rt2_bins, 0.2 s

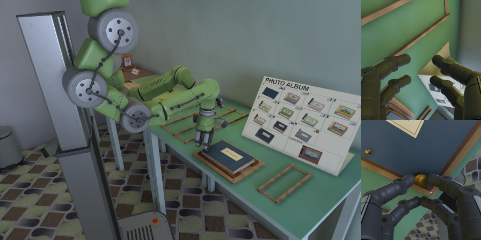R 376 -96 50, -6 6 -100, -64 -77 0, 15, tips 18 -15 146, 18 16 146, -18 5 143, -18 -7 143. L 523 107 111, 67 -14 -73, 74 -3 68, 30, tips 18 23 146, 18 -23 146, -18 -23 146, -18 23 147. Base. Camera 68 -895 611, 23 86 -46, 96 -28 -5

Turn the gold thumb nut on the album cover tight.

0 132 131 128 128 128 42 255 128 128 128 128 128 128 128 128 128 128 128 128 128 128 128 128 128 128 193 128 128 128 128 128 128 128 128 128 128 128 128 128 128 128
